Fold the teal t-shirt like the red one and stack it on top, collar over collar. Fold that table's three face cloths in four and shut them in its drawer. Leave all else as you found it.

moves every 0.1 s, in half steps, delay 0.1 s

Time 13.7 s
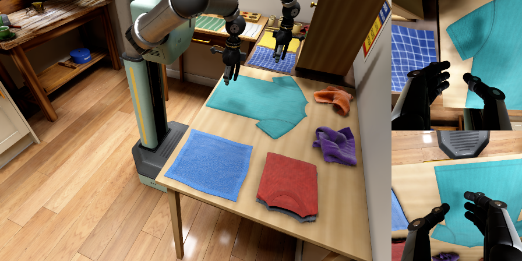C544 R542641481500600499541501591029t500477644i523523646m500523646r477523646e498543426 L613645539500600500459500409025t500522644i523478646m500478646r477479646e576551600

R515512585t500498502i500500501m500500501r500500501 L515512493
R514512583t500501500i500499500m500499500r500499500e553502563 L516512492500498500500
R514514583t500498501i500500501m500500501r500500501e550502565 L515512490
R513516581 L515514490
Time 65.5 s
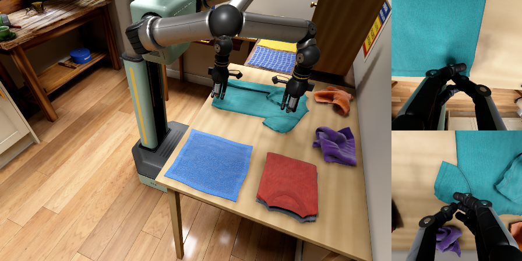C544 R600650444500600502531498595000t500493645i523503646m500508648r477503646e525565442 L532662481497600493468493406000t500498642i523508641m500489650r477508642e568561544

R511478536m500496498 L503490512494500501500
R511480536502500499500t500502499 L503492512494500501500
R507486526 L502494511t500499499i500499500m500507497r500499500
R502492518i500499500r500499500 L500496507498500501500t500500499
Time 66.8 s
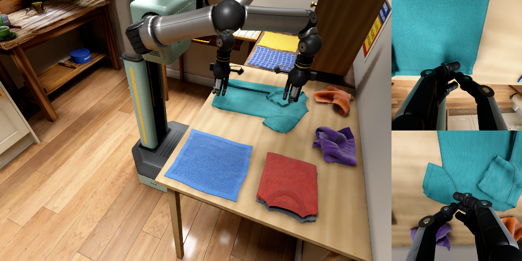C544 R603646452501600503532497595000t500494644i523502646m500508648r477502646e528563448 L533660484495599489468488406000t500505644i523497646m500491649r477497646e572561550

R481522474498500501500t500483500i500515500m500511499r500515500 L495502492505500497500t500517501i500482501m500490499r500487500
R480526468t500485500i500515500m500513500r500515500 L494502490505500497500t500515500i500486500m500487500r500486500
R479526466 L493502488506500499500t500509500
R480528468498500501500t500495500 L494502490506500499500t500504500m500496500
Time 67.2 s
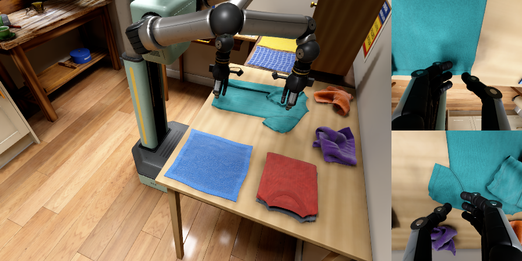C544 R600650447501600502532498595022t500479645i523518646m500519647r477518646e526565443 L532660482496600492468491406020t500520645i523481647m500482647r477483647e569561547

R481528469t500498500m500501499 L495504489505500497500
R481530469e494510483 L495506492507500496500
R483532473497500499500 L493506493508500495500
R486534481 L495510492507500496500
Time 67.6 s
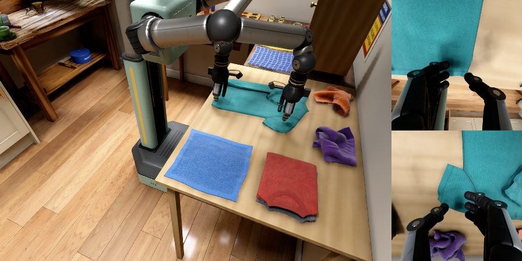C544 R597656440500600502532499595031t500475645i523523646m500523646r477523646e523567437 L531661479498600496468495405029t500524645i523478646m500478647r477478647e565561541

R490540487498500501500 L496518493
R494540494 L496524498
R497528499 L498524501
R498514501 L498516501500500500500
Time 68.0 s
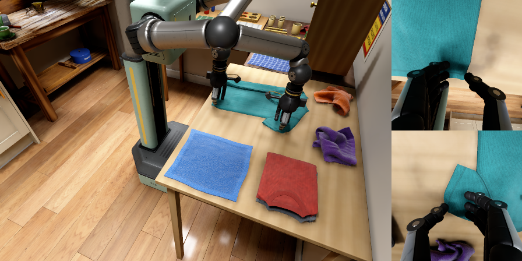C544 R595666436499600500532500595031t500475645i523524646m500523646r477524646e523571434 L530665477500600500468500405029t500524645i523478646m500478647r477478647e563563536

R497504502 L497508502
hold
hold
R499498503
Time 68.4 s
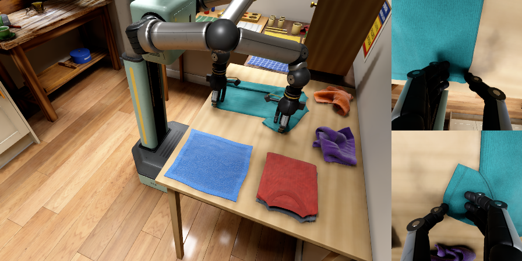C544 R594668435500600500532500595031t500475645i523524646m500523646r477524646e523572434 L530668477500600500468500405029t500524645i523478646m500478647r477478647e563564535

R499500503
R499502503 L499502503
R499504503 L499504503
R498506501 L499504503
L499504503
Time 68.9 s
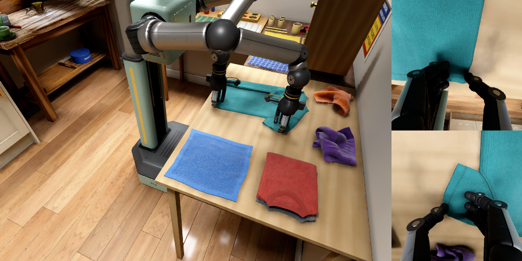C544 R595668435500600500532500595031t500475645i523523646m500523646r477523646e523573434 L530668477500600500468500405029t500524645i523478646m500478647r477478647e563565535

Rt500500501m500501501 L498506501m500499499
R499506503 Lr500499500
Rr500500501 Lm500499500
Li500499501
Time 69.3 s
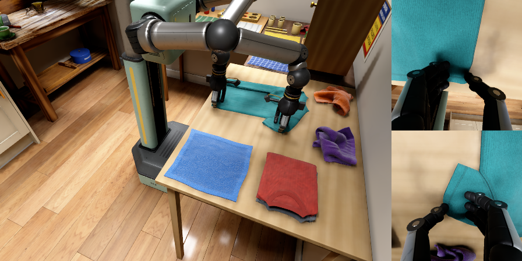C544 R595668435500600500532500595031t500475645i523524646m500523646r477523646e523573434 L530669477500600501468501405029t500524645i523478646m500478646r477478646e563565535

Ri500500501 Lr500499501
hold
Rt500503500i500498500m500497500r500497500 L499504503t500497500i500502501m500502501r500501501
R499506506t500505500i500494500m500495500r500495500 L500504504t500495500i500505500m500504500r500504500
R500506507r500495500 L501504506t500495500m500504500r500504500
R498506508t500505500i500495500m500495500r500495500 L503504508t500495500i500505500m500505500r500505500
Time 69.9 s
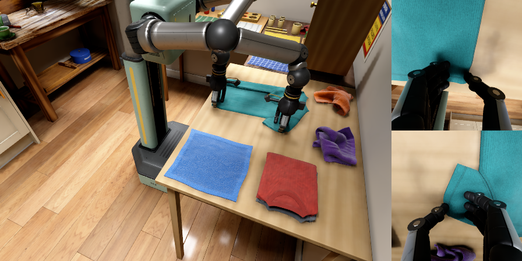C544 R595668436500600500532500595027t500476645i523522647m500521647r477521647e523573434 L530669478500600501468501405026t500522645i523479647m500479647r477479646e563565535

R498506508t500505500i500494500m500495500r500495500 L501504506t500495500i500505500m500505500
R500506507t500505500i500494500m500495500r500495500 L501504506t500495500i500504500m500504500r500504500
R500506507t500505500i500495500m500495500r500495500 L500504507t500495500i500504501m500504501r500504501
R498506508t500505500i500494500m500495500r500495500 L500504507t500495500i500504501m500504501r500504501
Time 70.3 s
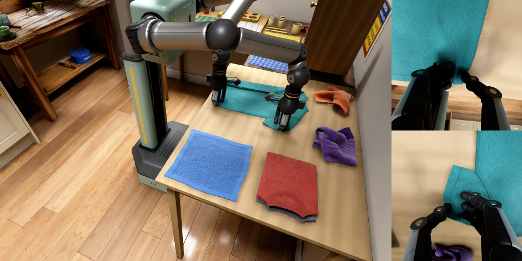C544 R595668437500600500532500595017t500481645i523515647m500516647r477516647e524573435 L531669479500600501468501405015t500517645i523485646m500484646r477484646e564565536

R498506508t500505500i500494500m500495500r500495500 L501504506t500495500i500504501m500504501r500504501
R498506508t500504500i500494500m500495500r500495500 L501504506t500495500i500505500m500505500r500505500
R500506507t500504500i500494500m500495500r500495500 L500506507t500494500i500505500m500506500r500505500
R500506507t500504500i500494499m500495500r500495500 L500504507t500494500i500505500m500506500r500505500
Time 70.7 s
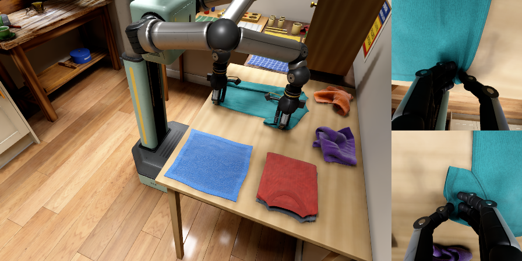C544 R596668438500600500532500595007t500486645i523509647m500510647r477510647e524573435 L531669480500600501468501405006t500513645i523490647m500489647r477489647e564565537

R497506507t500504500i500494499m500495500r500495500 L501504506t500494500i500505500m500506500r500505500
Rt500504500i500494500m500495500r500495500 Lt500498499i500505500m500506499r500505500
Rt500505500m500494500r500495500 Li500506500m500502499r500505500
R497508502t500502499i500499499m500498499r500499499 Lr500505500
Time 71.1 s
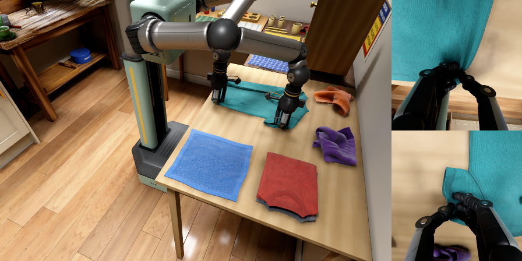C544 R596668439500600500532500595000t500488645i523503647m500506647r477505647e524573436 L531668481500600500468500405001t500511646i523494647m500492648r477494647e565564538

Rt500512495i500495497m500492496r500494497 Lt500489496i500503498m500505498r500503498
R497508502t500521490i500491495m500487494r500490495 Lt500481491i500506496m500510496r500506496
Rt500524487i500489495m500484493r500488495 Lt500474486i500510494m500514494r500509494
Rm500484493r500492496
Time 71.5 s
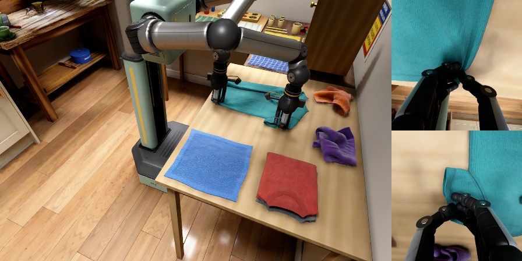C544 R596668439500600500532500595000t500490645i523498644m500507647r477499645e524573436 L531669481500600500468500405001t500510646i523498646m500492647r477499645e565565538

R498506504i500496498
Rr500498499
Lr500501500
Rt500513492 Li500503498
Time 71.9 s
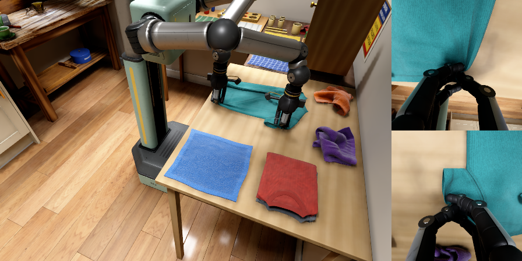C544 R596668439500600500532500595000t500498641i523490641m500507648r477492641e524573436 L531669481500600500468500405000t500508645i523504643m500491647r477505641e565565538

hold
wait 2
R497496507 L500500504
R499484510 L499496506498500501500
R501468513 L500492507497500502500
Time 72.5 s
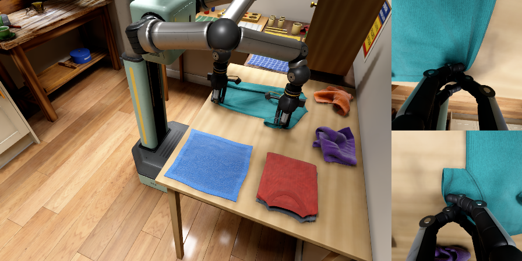C544 R596667439500600500532500595000t500500640i523490641m500509649r477492641e524573436 L532668481500600500468500405000t500507645i523504642m500489648r477505642e565564538

R504456518m500481492 L500486507496500500500m500518493
R505452523 L500484507496500500500
R505456527 L501484509494500501500t500486492m500521491r500501500
R509460530 L501486509493500504500
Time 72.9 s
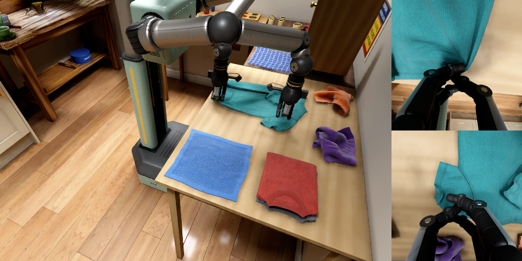C544 R597658443500600500532500595000t500500640i523490641m500509649r477491641e524568438 L532666482499600497468497405000t500498640i523505642m500488649r477506642e567563541

R508464532t500507497i500505502m500485493r500504502 L504486510493500504500
R511468536 L502488511492500503500i500502500
R510470539t500508496i500504501r500503501 L502488511492500503500m500521491
R510474543t500504498i500504501m500488494r500504501 L501490513490500504500i500503499r500501500
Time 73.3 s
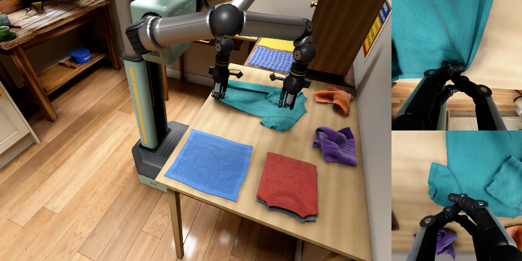C544 R600651450500600500532500595000t500500641i523494643m500509649r477494643e526565443 L532663483496600492468491406000t500497640i523505642m500487649r477507642e570562546

R513480544t500499500i500505502m500491496r500505502 L503492512490500504500
R513488544t500494502i500507503m500493497r500507503 L503492512492500505500
R512492546t500494502m500494498 L503494512490500506500t500488493
R513498548e516498544 L503496512489500505500m500522491
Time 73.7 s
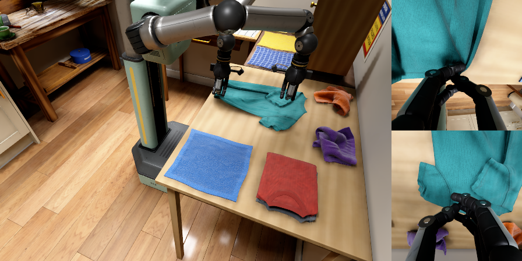C544 R603648459500600500532500595000t500497642i523500645m500509649r477500645e529564450 L533661486493599485468483407000t500497640i523507642m500487649r477507642e574563553

R512502546t500497501i500502501e514496545 L503498512490500504500
R511508545m500496498 L500500512490500504500
R510516543 L500504512490500504500t500488492r500501499
R510524539 L504506510490500504500i500501500
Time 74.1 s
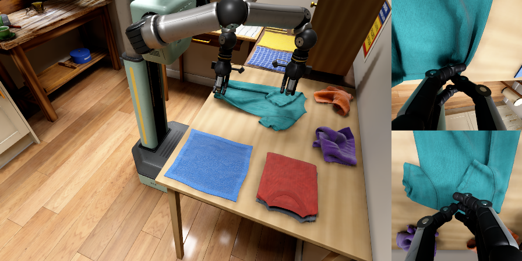C544 R606649469499600500532500595000t500494643i523502646m500507648r477502646e532563459 L534661488490597477469475408000t500497641i523508641m500487650r477507642e578565561

R511528536 L504506510492500505500
R508534532 L501508509493500504500
R506536529 L500510507494500501500
R504538521 L500510507496500500500
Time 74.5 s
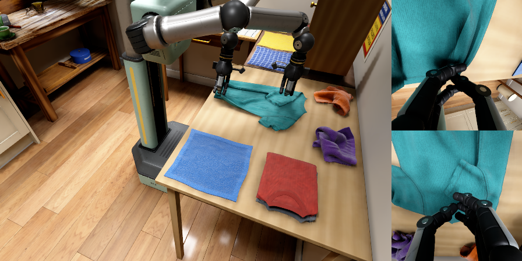C544 R609656477499600500532500595000t500493643i523502646m500507648r477502646e535568465 L534663490487595472470469410000t500497640i523509641m500487650r477508641e581568567

R502540518 L500510504497498502500
R500534512 L499510503497500502500
R500524507 L498508501
R497512502
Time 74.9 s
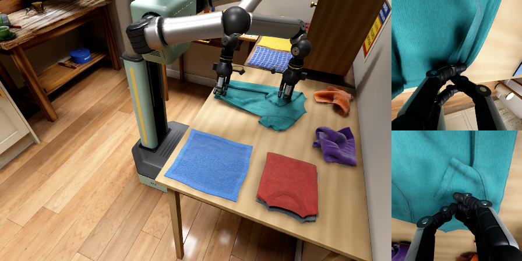C544 R610663480499600500532500595000t500493643i523502646m500507648r477502646e537574468 L535665491486594469471466411000t500496640i523509641m500487650r477508641e583571570

hold
Rt500507497i500493498m500490496r500495498
Rt500515492i500489496m500486494r500490496 L498498501
Rt500519490i500488495m500484493r500489495
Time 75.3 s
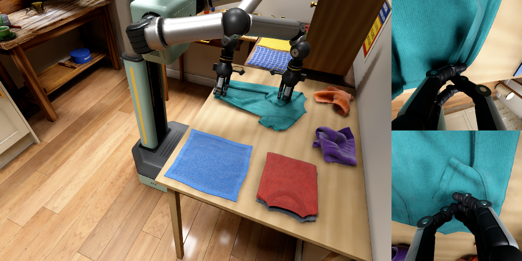C544 R610665480500600500532500595000t500495642i523499645m500507648r477500645e537575468 L535666491486594469470466411000t500496640i523509641m500487650r477508641e583572570

Rt500517491
R496498498t500515492m500482492r500496498
Rr500499500 L498498497
R494498499t500503499i500508503m500489495r500507503
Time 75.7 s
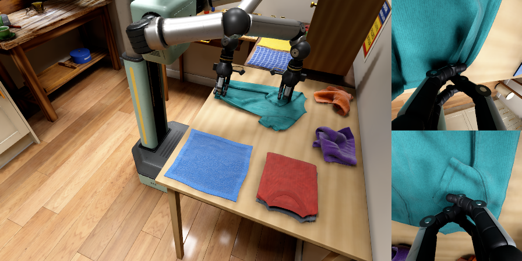C544 R610665480500600500532500595000t500500641i523490641m500509649r477491641e537575467 L535666491486594469470466411000t500496640i523509641m500487650r477508641e583572570

Rt500497501i500511504m500492496r500510504 L497500499
Rt500493503i500512505m500495498r500511505
R497498499t500495501m500495498r500507503
hold
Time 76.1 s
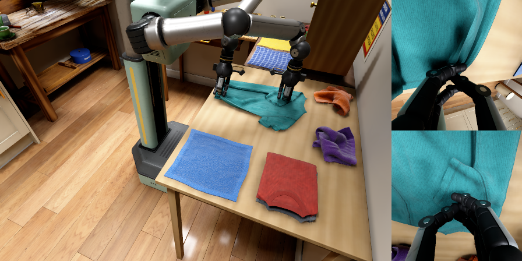C544 R610665480500600500532500595000t500495643i523500645m500508649r477500645e537575467 L535666490486594469470466411000t500496640i523509641m500487650r477508641e583572570

Rt500504498i500495499m500491497r500496499
R497498499500498500500t500507497i500493498m500490496r500494498
R495494496500492500500t500500499i500501500m500498498r500502500
R492488491500482500500t500487502i500514501m500507498r500515501
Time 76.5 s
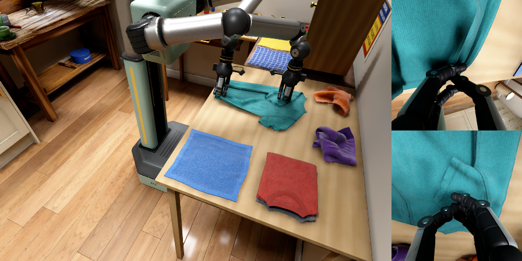C544 R610665480499600500530500595000t500495642i523497645m500507648r477498645e537575467 L535666490486594469470466411000t500496640i523509641m500487650r477508641e583572570

R489482486500472500500t500481502i500520501m500514499r500521501
R488478484500464500500t500481503m500511499
R487478482500462500500i500516501m500512500r500515501
R487480480500462500500r500509501
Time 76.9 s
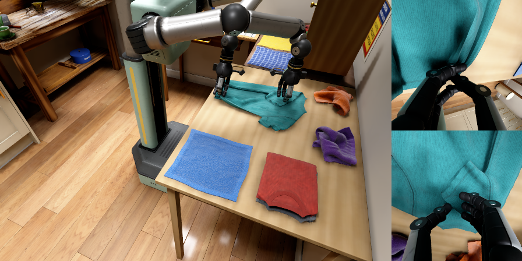C544 R608661477499600500508500600022t500479644i523515646m500518647r477517646e535571465 L535666490486594469470466411000t500496640i523509641m500487650r477508641e583572570

R487480480500464500500t500497500
R486482478502464499500
R485484476502462499500
R485488476500462500500e494496483
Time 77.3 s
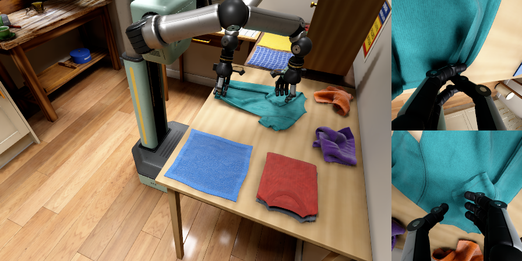C544 R606657472500600500480500598032t500475645i523524647m500524647r477524646e533565460 L535666490486594469470466411000t500496640i523509641m500487650r477508641e583572570

R486488478500462500500
R487492480500464500500
R489492479500464500500e493498485
R488494477500462500500e495502484
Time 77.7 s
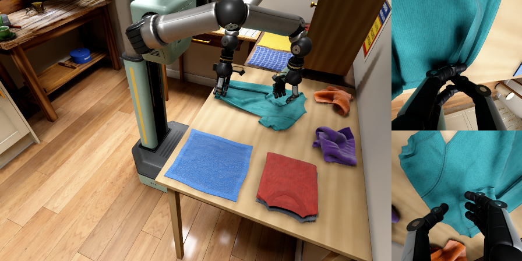C544 R604655467500600500453500588032t500474645i523524647m500524647r477524646e530563456 L535666490486594469470466411000t500496640i523509641m500487650r477508641e583572570

R487494475500462500500e494502483
R485494476500462500500e494500483
R487492475500464500500e489496483
R487492475500464500500e492496486
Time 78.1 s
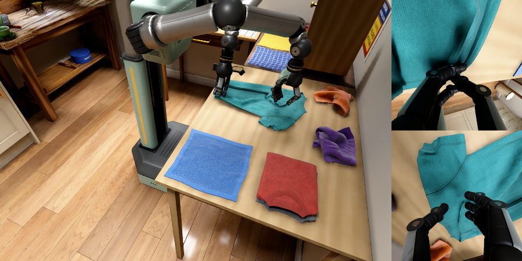C544 R601654462500600500430500572032t500474645i523524647m500524647r477524646e528562451 L535666490486594469470466411000t500496640i523509641m500487650r477508641e583572570

R487494475500462500500e492502484
R487496475500462500500e493502485
R485498476500462500500e493500485
R486496478500464500500e495504484
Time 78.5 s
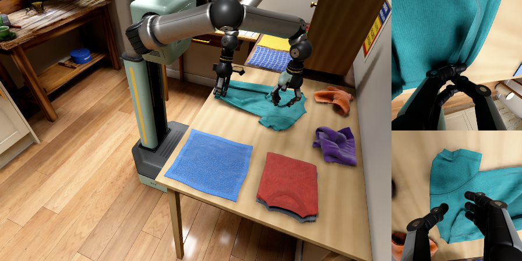C544 R599653456500600500413500549032t500474645i523524647m500524647r477524646e526561447 L535666490486594469470466411000t500496640i523509641m500487650r477508641e583572570

R487498480500464500500
R490500480500462500500
R491500482500462500500e496506490
R488500481500464500500e496508486
